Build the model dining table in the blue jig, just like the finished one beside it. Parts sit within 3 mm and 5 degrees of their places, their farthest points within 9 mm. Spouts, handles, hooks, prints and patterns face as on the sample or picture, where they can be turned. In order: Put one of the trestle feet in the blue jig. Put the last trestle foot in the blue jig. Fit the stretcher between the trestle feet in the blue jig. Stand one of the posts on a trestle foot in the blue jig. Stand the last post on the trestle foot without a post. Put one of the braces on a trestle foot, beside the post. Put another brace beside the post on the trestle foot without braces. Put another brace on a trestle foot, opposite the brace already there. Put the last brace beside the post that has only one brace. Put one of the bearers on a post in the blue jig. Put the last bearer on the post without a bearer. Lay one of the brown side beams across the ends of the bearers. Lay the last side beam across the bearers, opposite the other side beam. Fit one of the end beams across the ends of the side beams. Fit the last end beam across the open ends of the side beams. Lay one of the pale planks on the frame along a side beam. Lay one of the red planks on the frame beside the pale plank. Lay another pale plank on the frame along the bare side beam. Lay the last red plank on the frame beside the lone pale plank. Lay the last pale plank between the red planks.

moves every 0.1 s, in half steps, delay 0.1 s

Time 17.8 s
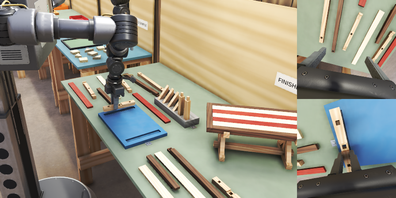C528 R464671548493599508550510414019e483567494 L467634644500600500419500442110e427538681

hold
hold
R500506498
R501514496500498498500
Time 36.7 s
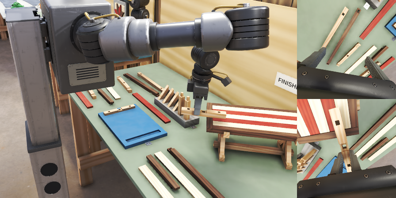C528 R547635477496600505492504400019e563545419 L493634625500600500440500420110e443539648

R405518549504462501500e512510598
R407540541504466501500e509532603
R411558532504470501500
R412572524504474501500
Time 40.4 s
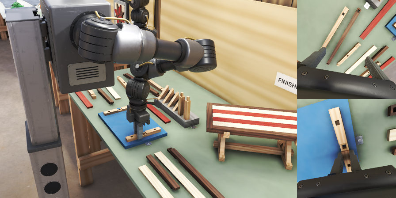C528 R495677497500600500551500414019e550585486 L492634625500600500440500420110e443539648

hold
hold
R500500500500500500510
R500500500500500500509
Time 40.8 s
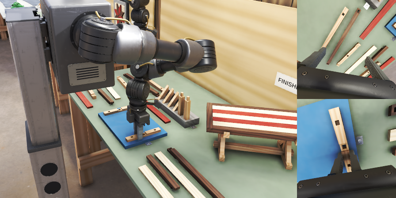C528 R495678497500600500551500414019e550586486 L493634625500600500440500420110e443539648

hold
hold
hold
hold
R500490500 L504506501500502500460
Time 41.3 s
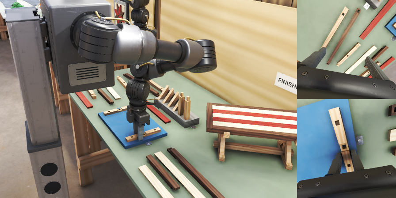C528 R495678497500600500551500414028e550586486 L492634625500600500440500420110e443539648

R500478498 L510516502500506500460
R505462497 L519532506500510500460
R512454492 L527546507500516500460e531534498
R530454481 L539564511500520500460e539550497
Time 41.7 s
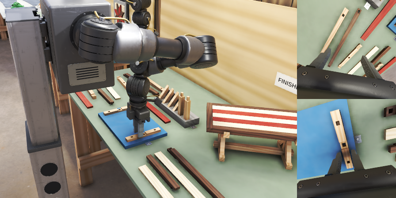C528 R496671496500600500551500414028e552580487 L496639626500600500435500424070e447542648

R547460468 L546578513500524500464
R568458454 L552586514500528500500
R582456442 L553582512500528498500
R591452438 L547576511500526498500
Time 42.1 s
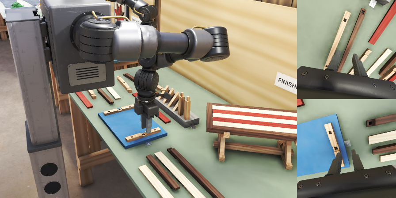C528 R506664490500600500551500414028e558573477 L504653628499600499424499435034e454550647

R589450437 L541566510502522498500e539554487
R591448440 L531552508502518498500
R589450439e510436349 L523540506500514498500
R591450440e498434347 L517528507
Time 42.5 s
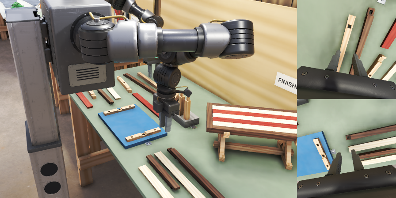C528 R523654477500600500551500414028e566560448 L512666630500600500416500446034e463560643

R591452438 L511518504500506500500
R593452436
R591452438
R593452438
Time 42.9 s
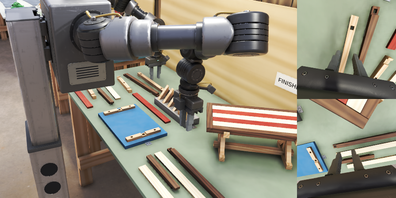C528 R541645465500600500551500414028e564549419 L514669631500600500414500450034e466562642

R593456440
R590464442
R584474444
R570482452e477492459
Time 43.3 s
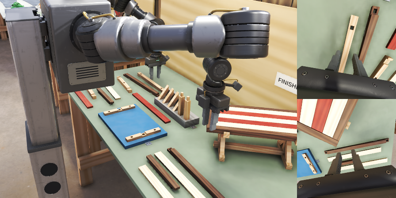C528 R559637453500600500551501414028e556544399 L513669631500600500414500449034e466562642

R556486462e483488472
R537490476
R523492486
hold
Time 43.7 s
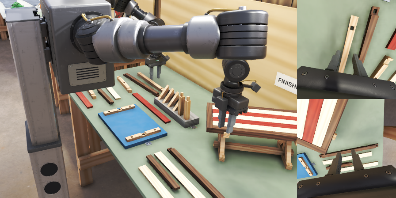C528 R569634446500600500551500414028e553542393 L514669631500600500414500449034e466563642

hold
hold
R500500500 L500508500
L500518500
L500530500
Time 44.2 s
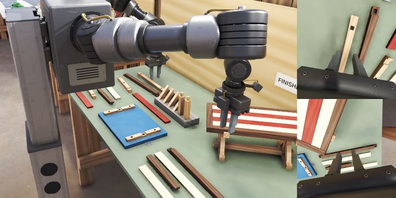C528 R570634446500600500551500414028e553542392 L514669631500600500414500449034e466563642

L500540500
L500542500
L498540500
L500528500
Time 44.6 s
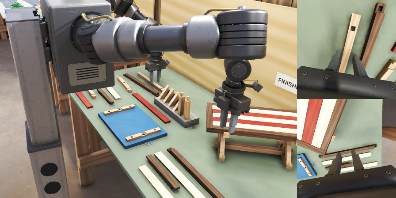C528 R570634446500600500551500414028e553542393 L513676631499600500414499449034e467568640

L498520500
L502508500
hold
hold
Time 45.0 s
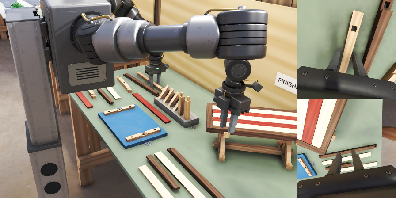C528 R570634446500600500551500414028e553542393 L514681631500600500414500449034e468571640

L498500500500498500466
hold
hold
hold
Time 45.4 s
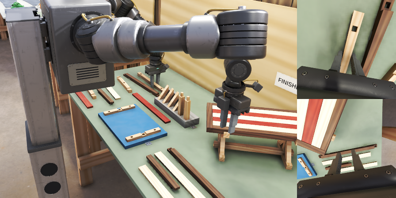C528 R570634446500600500551500414028e553542393 L513681631500600500414500449020e468571640

hold
hold
L500488498
L500474498
L500458490
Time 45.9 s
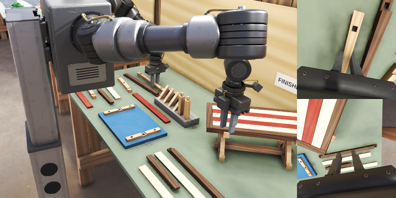C528 R570634446500600500551500414028e553542393 L513680630500600500414500449019e468570640

L496448479
L490438455
L487430437500500502500
L485422418497502504500
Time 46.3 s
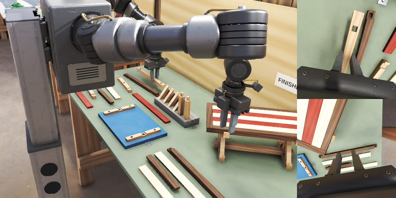C528 R570634446500600500551500414028e553542393 L512669625500600500414500449019e466564641

R500500498 L484420414
L483426415497500504500
L486440424499500504500
L488460435499500504500
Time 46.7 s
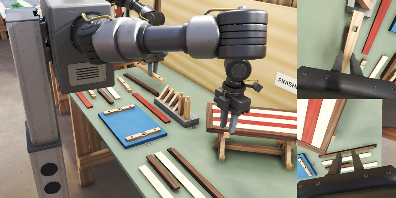C528 R570634446500600500551500414028e553542392 L509653607498600499414498449019e468554640

L487480439
L485500428497500504500e537496476
L482512411497500504500
L481520395497500504500
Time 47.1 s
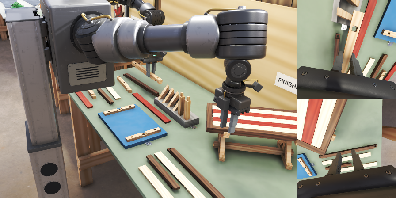C528 R570634446500600500551500414028e553542392 L506651595496600498414496449019e473553637

L481524385497500504500
L478526378497500504500
L476526378497500504500
L476524378497500504500
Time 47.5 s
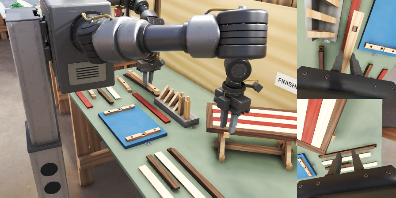C528 R570634446500600500551500414028e553542393 L503656573494600497414493449019e486558627

L476524379497500504500e572536410
L478524380497502504500e567536401
L478526380497502504500e563536394
L478526380497500504500
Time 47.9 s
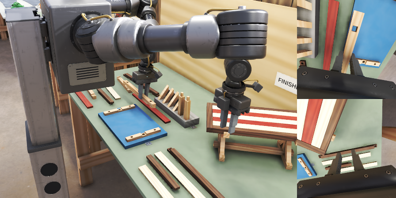C528 R570634446500600500551500414028e553542392 L498661549492600495414490450019e500565609

L477526382497500504500
L479522386497500504500
L481522395497500504500
L483520415
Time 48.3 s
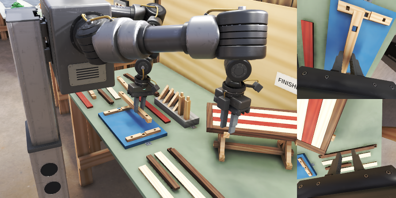C528 R570634446500600500551500414028e552542392 L494666526489599494414487450019e509573588

L486518434
L491518460
L495518481
hold
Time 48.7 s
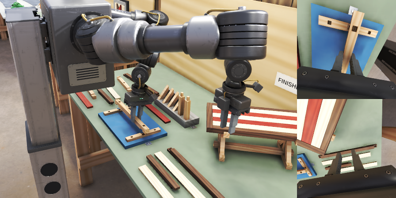C528 R570634446500600500551500414028e552542392 L491670514488599493415487450019e512579574

L500504500
hold
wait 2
L498506502500500502500
L497514504
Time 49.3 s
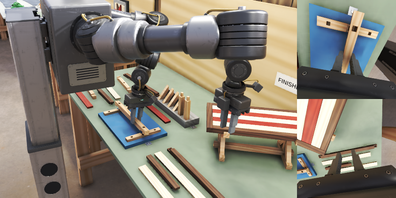C528 R570634446500600500551500414028e552542392 L491671514488599493415487450019e512580574

L497516504
L500514502
L500510500
L500508500
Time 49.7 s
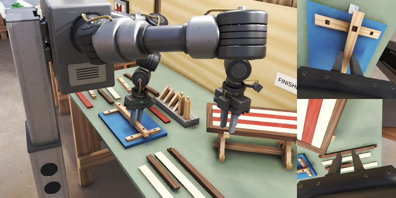C528 R570634446500600500551500414028e552542392 L491673514488599493415486450019e511582574

hold
L498504502
L497504504
hold
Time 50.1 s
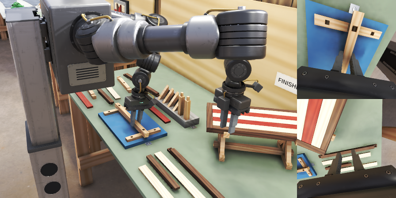C528 R570634446500600500551500414028e552542392 L491674514488599493415486450019e511583574

L497506504
L500508502
L500510502
L500512502
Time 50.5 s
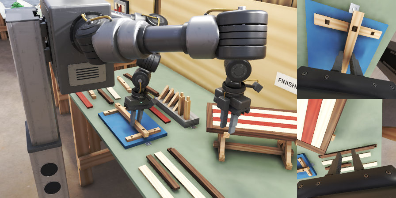C528 R570634446500600500551500414028e552542392 L491674514487599493415485450019e511583574

L502512502
L504514503
L505514505
L507514505
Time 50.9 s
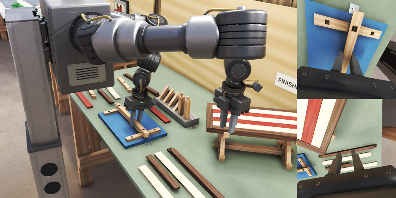C528 R570634446500600500551500414028e552542392 L491674514487599492415485450019e511583575

L507514505505500493500
L505516505508500487500
L503516505509500483500
L501518504511500484500
